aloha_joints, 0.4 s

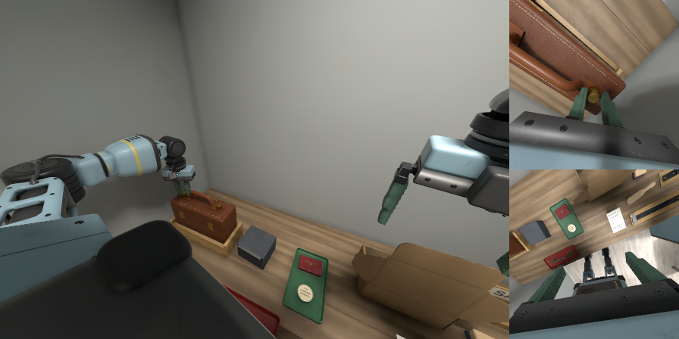R joints 125 20 -81 98 -63 102 -96, 360 -44 469, 0 0 -100, 0 -100 0, 110. L joints 74 88 -69 83 90 -85 -146, 353 641 207, 0 0 -100, -62 78 0, 26. Torso joints 510. Base. Camera 93 56 659, 67 53 -51, 62 -78 0
[1.283, 1.538, -1.212, 1.452, 1.565, -1.476, -2.555, 0.23, 2.187, 0.344, -1.422, 1.716, -1.095, 1.788, -1.683, 1.00, 0.510, 0.000, 0.000, 0.000]

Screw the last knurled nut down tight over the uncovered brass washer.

[1.252, 1.534, -1.172, 1.448, 1.562, -1.486, -1.661, 0.23, 2.186, 0.344, -1.422, 1.716, -1.095, 1.788, -1.683, 1.00, 0.510, 0.000, 0.000, 0.000]
